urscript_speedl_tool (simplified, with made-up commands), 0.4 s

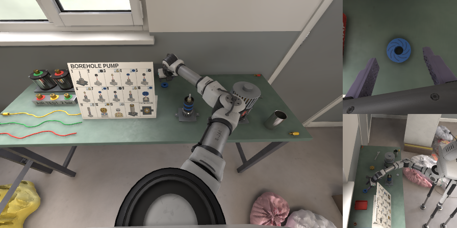R -34 515 722, -14 82 56, 97 0 25, 68. Base. Camera 596, 0 78 63, 100 0 0

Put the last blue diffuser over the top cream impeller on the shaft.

speedl(in_tool([0.031, -0.014, 0.057, 0.03, 0.00, -0.04]), a=5)
rq_move(96)
set_base([0.000, 0.000, 0.000])
